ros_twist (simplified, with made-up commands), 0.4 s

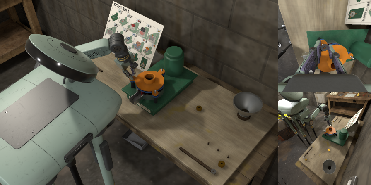R 573 93 189, 28 -3 -96, 95 -12 28, 22. Base. Camera -312 -705 1285, 53 45 -72, 61 -79 -5

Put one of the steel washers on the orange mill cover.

twist: {linear: {x: 0.000, y: 0.000, z: -0.021}, angular: {x: 0.00, y: 0.00, z: 0.00}}
gripper: {position: 0.021}
cmd_vel: {linear: {x: 0.000, y: 0.000}, angular: {z: 0.000}}
